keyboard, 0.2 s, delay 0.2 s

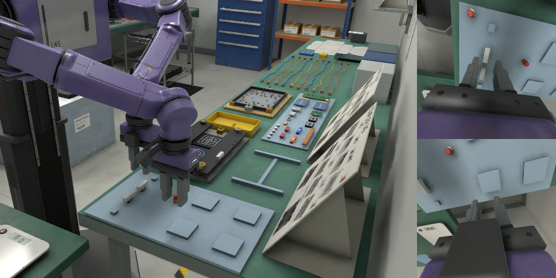R -56 490 707, 0 100 0, 88 0 -48, 31. L -158 514 876, 0 100 1, 90 0 -44, 31. Base. Camera 597, 2 44 90, 100 -4 0

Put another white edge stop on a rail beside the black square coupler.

-
